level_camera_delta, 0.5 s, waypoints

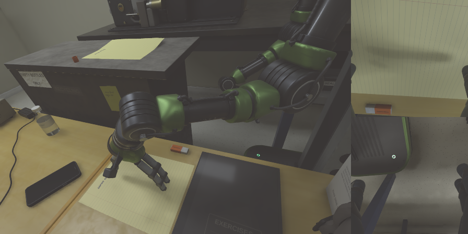R 286 631 745, 13 99 3, -90 10 43, 126, tips 0 -75 146, 12 74 147, -12 74 147. L -160 417 293, 0 100 0, -92 0 39, 126, tips 0 84 140, 12 -83 141, -12 -83 141. Camera 1219, -8 60 79, 99 13 0

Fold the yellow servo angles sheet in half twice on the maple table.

R500501500500500500500 L500514500501500500500t500511492i500488493m500488493
